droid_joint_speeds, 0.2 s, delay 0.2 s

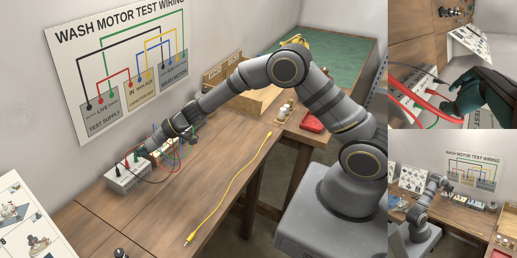R joints 3 47 9 89 -86 -31 -5, 642 140 136, 73 1 -69, 2 100 3, 15, tips 13 20 104, 12 59 105, 5 36 62. Torso joints 595. Base. Camera 109 621 742, 46 -66 -60, -83 -56 0

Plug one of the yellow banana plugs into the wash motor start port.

[0.42, -0.30, -0.18, 0.87, 0.74, -0.61, -0.77, 0.82, 0.000, 0.000, 0.000, 0.000, 0.000, 0.000, 0.000, 0.000, 0.000, 0.000, 0.000, 0.000, 0.00]
